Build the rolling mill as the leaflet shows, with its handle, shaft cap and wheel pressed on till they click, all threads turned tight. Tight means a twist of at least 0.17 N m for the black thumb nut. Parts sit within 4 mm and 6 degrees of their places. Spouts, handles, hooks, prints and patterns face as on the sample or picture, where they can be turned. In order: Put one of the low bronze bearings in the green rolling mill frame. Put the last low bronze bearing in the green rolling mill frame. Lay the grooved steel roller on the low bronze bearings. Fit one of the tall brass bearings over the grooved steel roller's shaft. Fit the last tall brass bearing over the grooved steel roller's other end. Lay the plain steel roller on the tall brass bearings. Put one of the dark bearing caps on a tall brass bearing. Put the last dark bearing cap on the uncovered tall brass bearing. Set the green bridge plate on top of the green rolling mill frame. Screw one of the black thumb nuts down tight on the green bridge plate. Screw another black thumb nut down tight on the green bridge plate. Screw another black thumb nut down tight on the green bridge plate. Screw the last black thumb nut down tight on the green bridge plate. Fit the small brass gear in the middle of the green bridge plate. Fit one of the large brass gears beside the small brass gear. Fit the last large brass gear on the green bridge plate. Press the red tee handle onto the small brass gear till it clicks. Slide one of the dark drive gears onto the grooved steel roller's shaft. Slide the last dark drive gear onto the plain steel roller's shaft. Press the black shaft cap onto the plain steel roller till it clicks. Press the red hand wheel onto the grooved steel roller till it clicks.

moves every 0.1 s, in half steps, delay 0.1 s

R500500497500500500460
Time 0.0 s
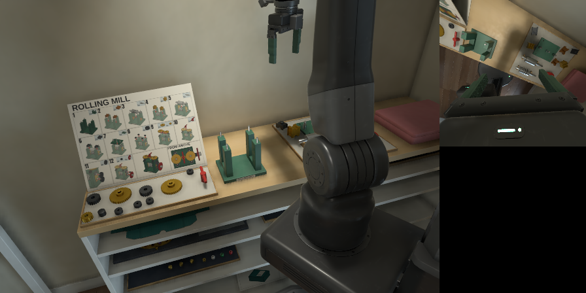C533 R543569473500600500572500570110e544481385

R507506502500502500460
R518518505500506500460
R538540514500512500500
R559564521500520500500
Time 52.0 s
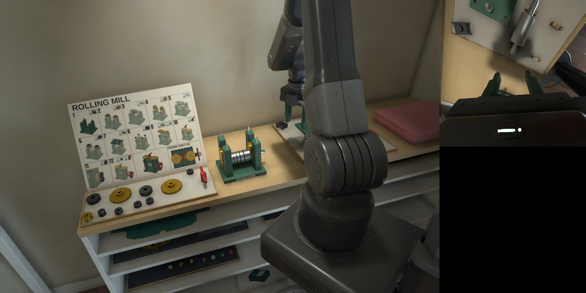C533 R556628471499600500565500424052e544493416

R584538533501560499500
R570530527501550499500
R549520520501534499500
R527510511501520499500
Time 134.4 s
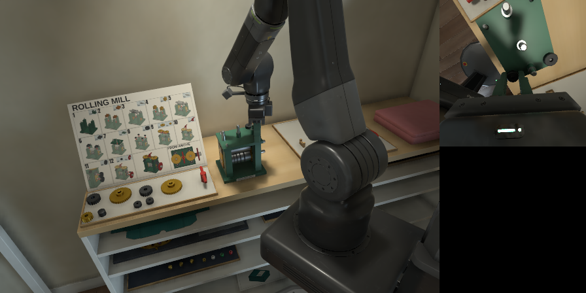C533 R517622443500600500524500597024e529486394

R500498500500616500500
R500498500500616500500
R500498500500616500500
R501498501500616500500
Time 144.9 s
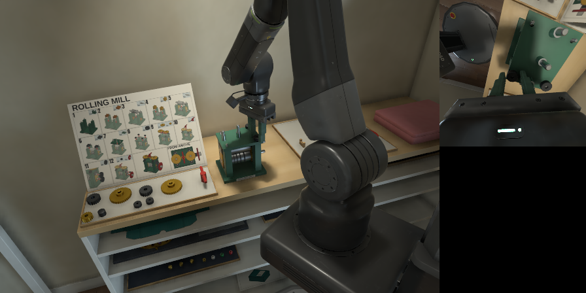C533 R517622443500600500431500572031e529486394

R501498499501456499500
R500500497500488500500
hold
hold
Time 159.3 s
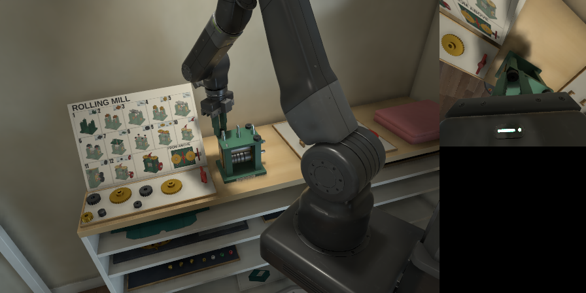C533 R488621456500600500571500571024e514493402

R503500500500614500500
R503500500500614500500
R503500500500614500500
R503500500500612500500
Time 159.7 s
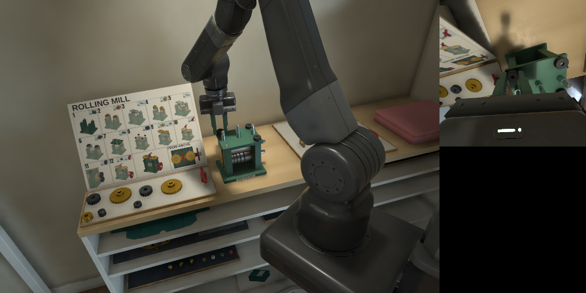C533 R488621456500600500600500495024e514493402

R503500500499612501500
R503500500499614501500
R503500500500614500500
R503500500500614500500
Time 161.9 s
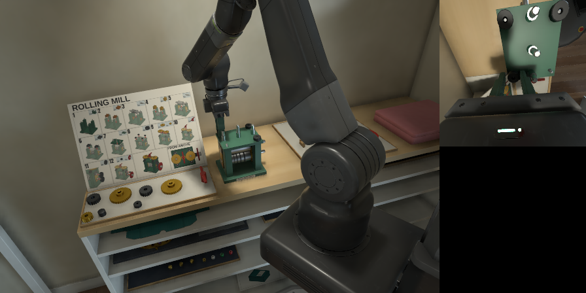C533 R488622457500600499520499402031e514493402

R501498499500384500500
R499498499501384501500
R500500497501384501500
R501498499500386500500
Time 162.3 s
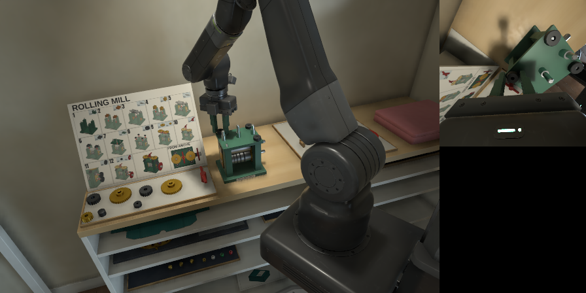C533 R488622457500600500592500461031e514493402

R501498499501386499500
R501500499501384501500
R501500499500384500500
R501498499500386500500
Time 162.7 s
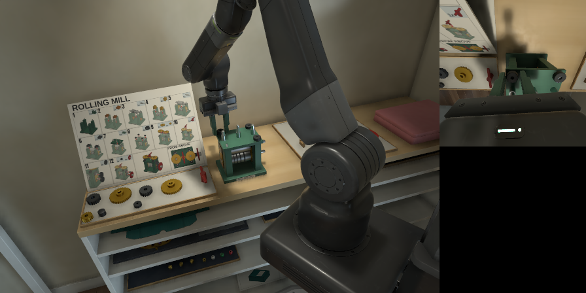C533 R488622456500600500590500544031e514493402

R500498497500386500500
R501498499501384501500
R501498499501384501500
R501498499500384500500
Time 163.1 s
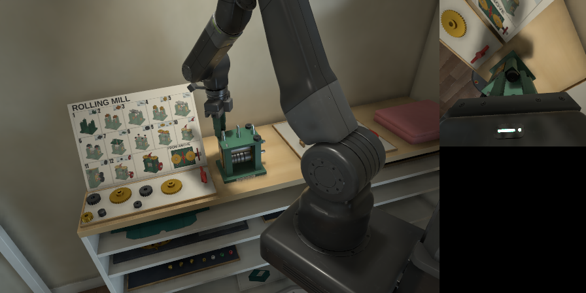C533 R488622457500600500525500597031e514493402

R501500499501384499500
R501500499503386500500
R500498497500386500500
R501498499500384500500
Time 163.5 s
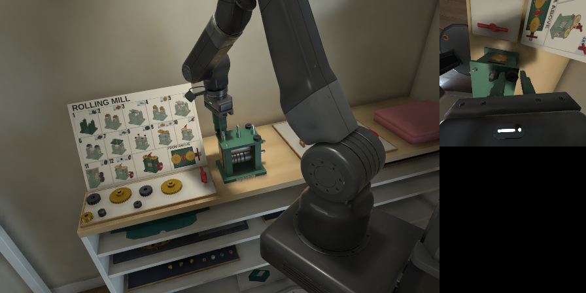C533 R488622457500600500453500588031e514493402

R501500499500392500469
R501500499500432500500
hold
hold
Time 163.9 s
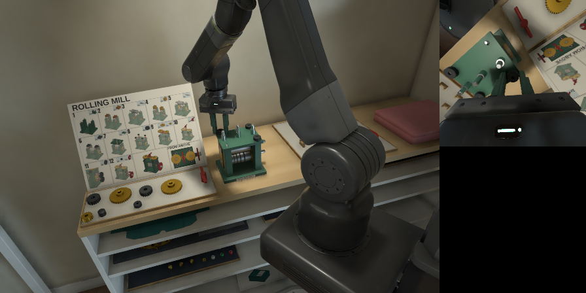C533 R488622457500600500403500525024e514493402

R503498497500508500500
R503498497500548500500
R503498497500590500500
R501498499500612500500
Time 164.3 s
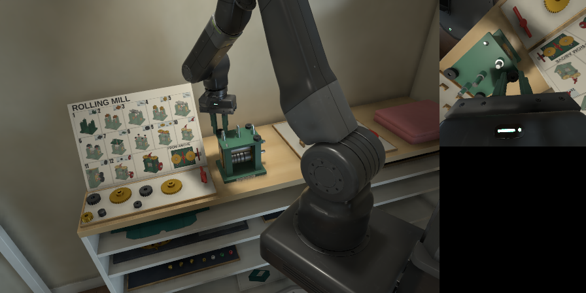C533 R488622457500600500407500537024e514493402

R501498499500616500500
R501498499500616500500
R501498499500614500500
R501498499500614500500
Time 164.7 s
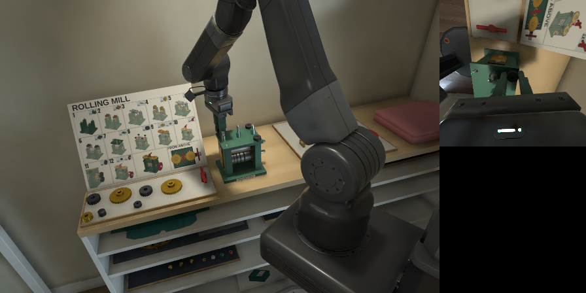C533 R488622456500600500466500594024e514493402

R500498500500616500500
R500498500500616500500
R500498500500616500500
R500498500500616500500
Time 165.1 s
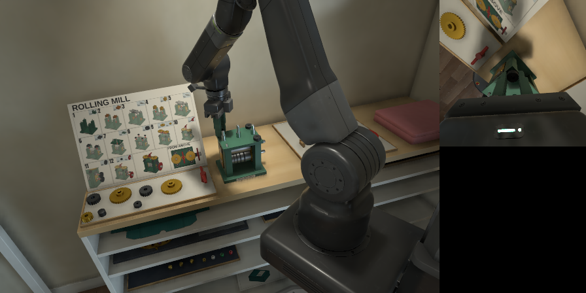C533 R488622456500600500549500587024e514493402

R501498501500614500500
R501498501500614500500
R501498501500616500500
R501496501500616500500
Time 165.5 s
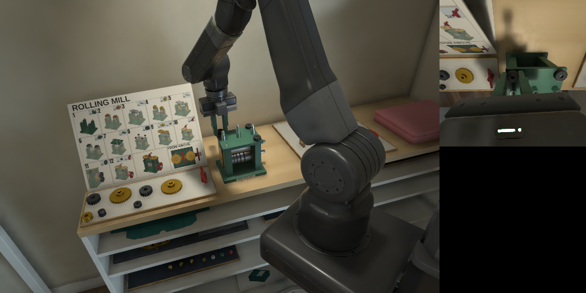C533 R488622456500600500595500531024e514493402

R501496501500616500500
R504496502500616500500
R504496502500616500500
R504496502500614500500
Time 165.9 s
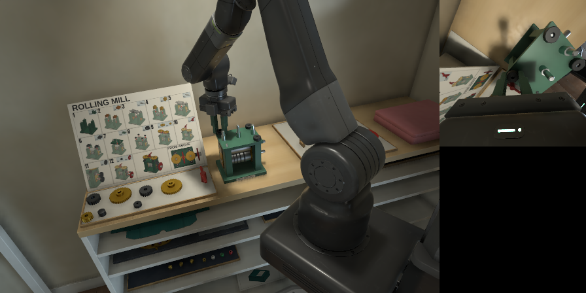C533 R488622456500600500579500439024e514493402

R504496502500614500500
R504496502500616500500
R506496500500608500500
R504496499500568500500
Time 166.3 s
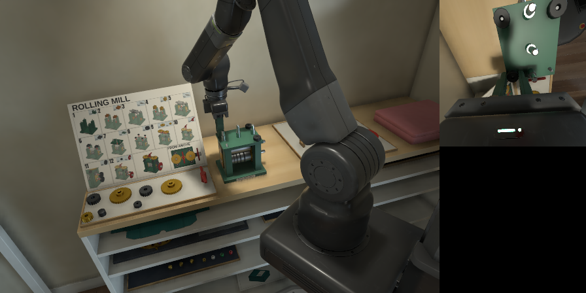C533 R488622456499600500506500400024e514493402

hold
R504496499499504499500
hold
hold
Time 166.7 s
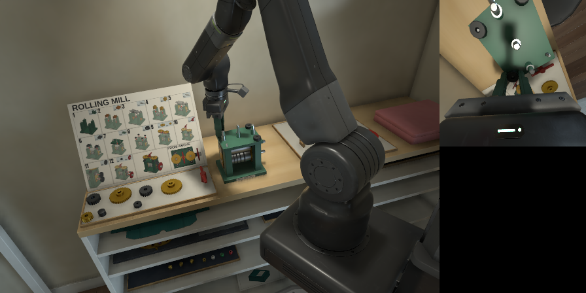C533 R488622456499600500476500403024e514493402

R504496499500498500510
R504496499500498500507
hold
hold
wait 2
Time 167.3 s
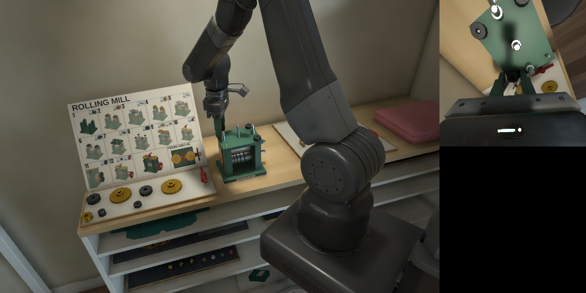C533 R488622456499600500476500403031e514493402

R500500500499492499500
R501500499500452500500
R501500499500410500500
R503498497500390500500
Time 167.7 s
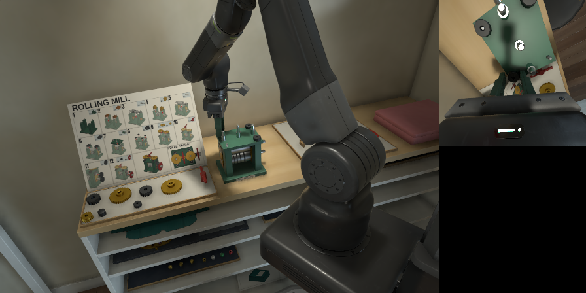C533 R488622457500600500491500400031e514493402

R501498499501386501500
R501498499501384501500
R501498499500384500500
R500498497500384500500
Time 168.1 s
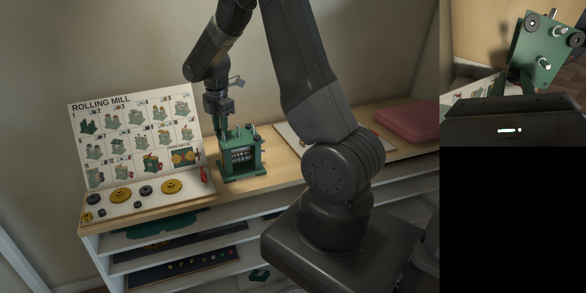C533 R488622457499600500568500426031e514493402

R500500497500386500500
R501500499501386501500
R501498499501384501500
R501498499500384500500
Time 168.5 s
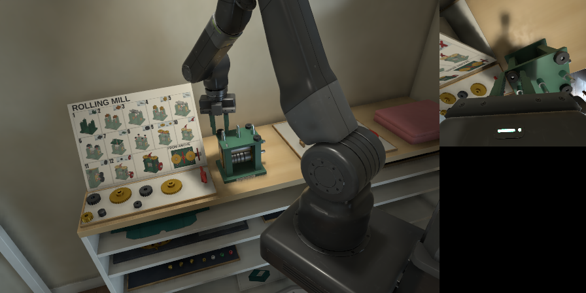C533 R488622457500600500600500503031e514493402

R501498499501384499500
R501498499500386500500
R500498497500386500500
R501500499501384501500
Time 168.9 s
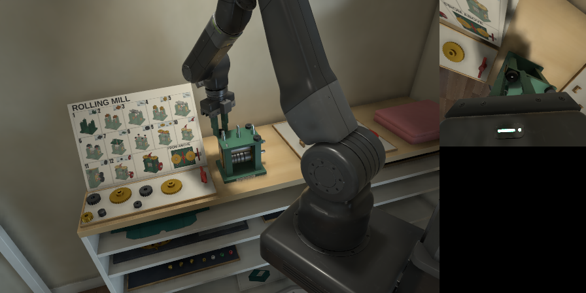C533 R488622457500600500563500577031e514493402

R501500499501384501500
R501498499500386500500
R501498499500384500500
R501498499501384501500
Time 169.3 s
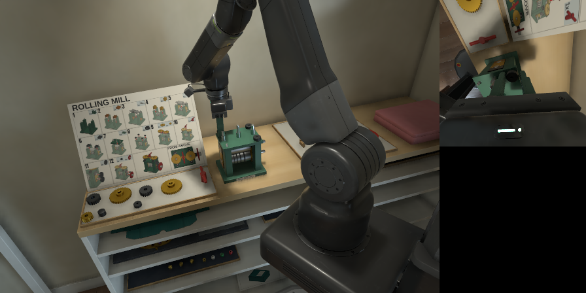C533 R488622457500600500483500599031e514493402

R501498499501386501500
R500498497501386499500
R500500497501392499469
R501500499500432500500
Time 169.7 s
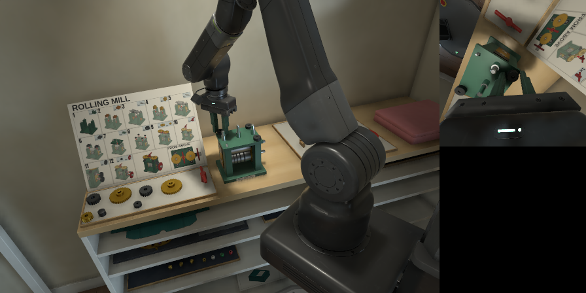C533 R488622457500600500415500552031e514493402

hold
R501498499500496500500
R501498499501508501500
R501498499501548501500
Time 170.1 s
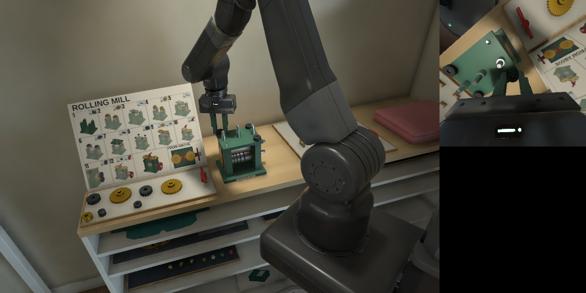C533 R488622457500600500403500524023e514493402

R501498499500590500500
R501498499500610500500
R501498499500614500500
R501498499500616500500
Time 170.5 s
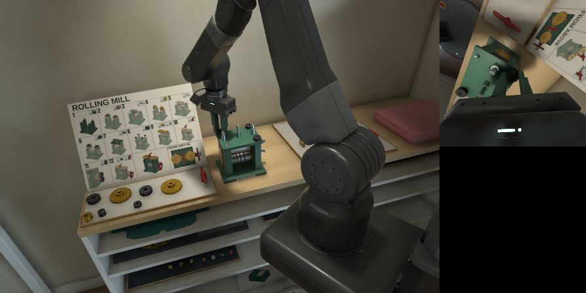C533 R488622457500600500430500571023e514493402

R501498499500616500500
R501498499500616500500
R501498499500616500500
R501498499499616501500
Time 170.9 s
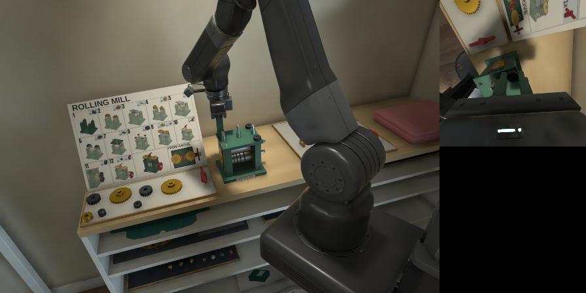C533 R488622456500600500508500600023e514493402

R500498500499614501500
R501498501500614500500
R501498501500616500500
R501496501500616500500
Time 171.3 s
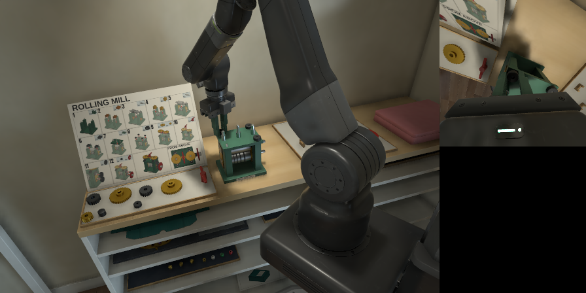C533 R488622456500600500580500560023e514493402

R501496501500616500500
R503496500500616500500
R503496500500616500500
R503496500500614500500
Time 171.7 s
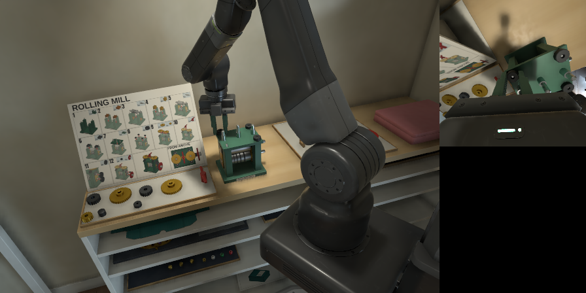C533 R488622456500600500597500478023e514493402

R503496500500614500500
R503496500500616500500
R503496500500616500500
R503496500500616500500
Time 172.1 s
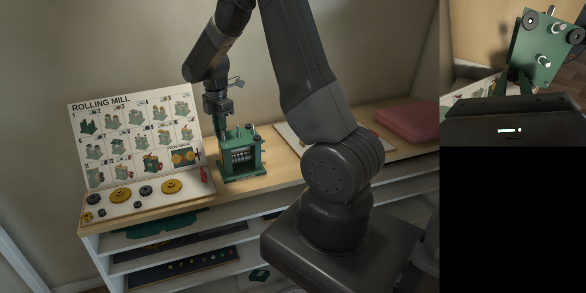C533 R488622456500600500547500412023e514493402

R503496500500608500500
R503496500500568500500
hold
R504496499500504500500
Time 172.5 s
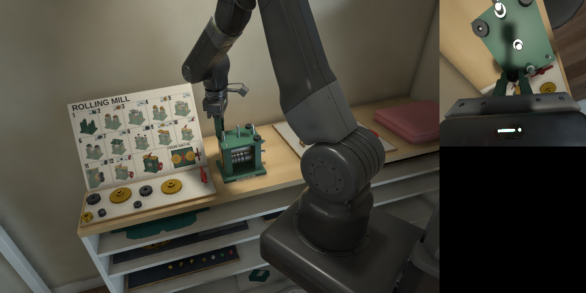C533 R488622456500600500478500402023e514493402

hold
R504496499500500500510
R504496499500500500507
hold
hold
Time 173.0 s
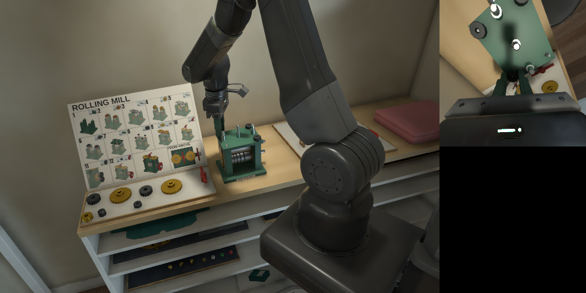C533 R488622456499600500475500403023e514493402

hold
hold
R500500500500490500500
R500500500500452500500
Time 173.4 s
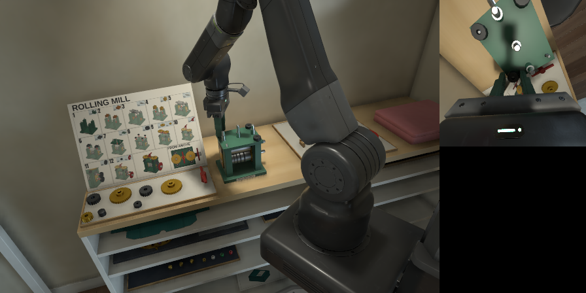C533 R488622456500600500476500403030e514493402

R501498499500410500500
R500498497500388500500
R500498497500384500500
R501500499500384500500
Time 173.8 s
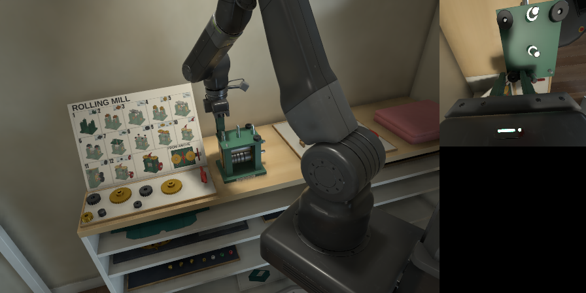C533 R488622457500600500520500402030e514493402

R503500497501386501500
R501498499501386501500
R501498499500384500500
R501498499500384500500
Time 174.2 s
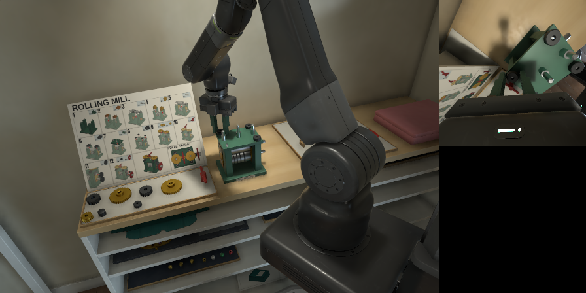C533 R488622456499600500587500451030e514493402

R501498499500386500500
R501498499500386500500
R501500499501384501500
R501500499501384501500
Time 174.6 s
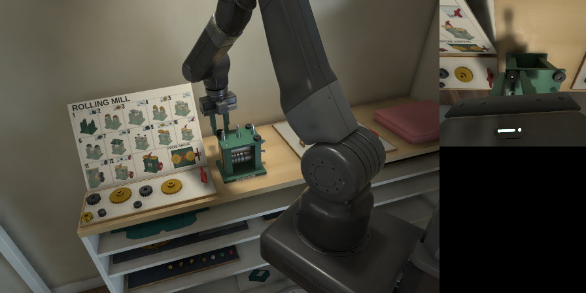C533 R488622457500600499590500544030e514493402

R501498499501384499500
R500498497501384499500
R500498497500386500500
R501498499500386500500
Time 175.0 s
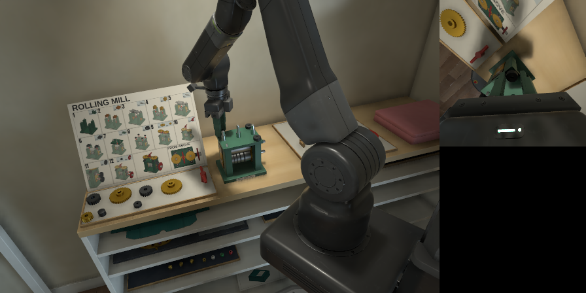C533 R488622457500600500535500594030e514493402

R501498499500384500500
R501500499500384500500
R501500499501386501500
R501498499501386501500
